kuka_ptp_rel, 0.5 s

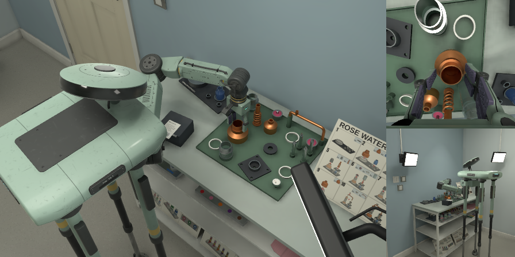R joints -51 103 78 118 -107 -94 -69, 632 -71 93, 0 0 -100, 0 100 0, 62. Torso joints 597. Base. Camera -257 -909 1442, 41 53 -75, 74 -67 -7

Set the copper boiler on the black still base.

PTP_REL {A1 -0.04, A2 -0.03, A3 0.03, A4 -0.09, A5 0.05, A6 -0.02, A7 0.13}
GRIP(36.1)
